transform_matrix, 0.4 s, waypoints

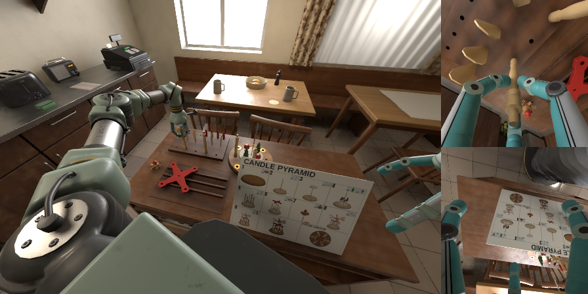R 402 -204 391, 0 0 -100, 0 100 0, 142, tips 0 -82 147, 71 41 147, -71 41 147. L 521 571 143, 0 0 -100, -2 -100 0, 12, tips 0 14 146, 13 -7 146, -12 -7 146. Base. Head 33 44. Camera 96 46 667, 60 39 -70, 54 -84 0
right matrix: -1.000 0.000 -0.002 0.402 0.000 1.000 -0.001 -0.204 0.002 -0.001 -1.000 0.391; gripper: 0.142; thumb: 0.000 -0.082 0.147; index: 0.071 0.041 0.147; middle: -0.071 0.041 0.147
left matrix: 1.000 -0.022 -0.002 0.521 -0.022 -1.000 -0.002 0.571 -0.002 0.002 -1.000 0.143; gripper: 0.012; thumb: 0.000 0.014 0.146; index: 0.013 -0.007 0.146; middle: -0.012 -0.007 0.146
base: 0.000 0.000 0.000
head: 0.568 0.769

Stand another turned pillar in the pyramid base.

right matrix: -1.000 0.000 -0.003 0.402 0.000 1.000 -0.001 -0.204 0.003 -0.001 -1.000 0.391
left matrix: 1.000 -0.022 -0.002 0.520 -0.022 -1.000 -0.001 0.572 -0.002 0.001 -1.000 0.292; gripper: 0.000; thumb: 0.000 0.004 0.141; index: 0.001 -0.001 0.139; middle: 0.000 0.000 0.139
